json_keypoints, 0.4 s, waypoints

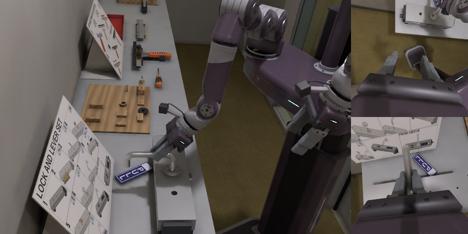R 530 -67 150, 54 -28 -79, -42 -91 2, 18. L 348 254 381, 22 -29 -93, -53 -84 14, 60. Base. Camera 969 685 879, -46 -69 -56, -86 50 8
{"right": {"points": [464.5, -34.0, 245.7, 537.8, -49.8, 150.0, 521.7, -84.3, 150.9]}, "left": {"points": [321.9, 289.0, 492.5, 326.8, 221.0, 386.0, 368.7, 287.9, 375.0]}, "base": [0.0, 0.0, 0.000]}

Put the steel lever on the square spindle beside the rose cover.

{"right": {"points": [463.8, -33.7, 242.2, 533.4, -57.8, 147.0, 524.9, -75.9, 147.4]}, "left": {"points": [321.7, 289.0, 492.5, 326.6, 221.0, 386.0, 368.5, 287.9, 375.1]}}
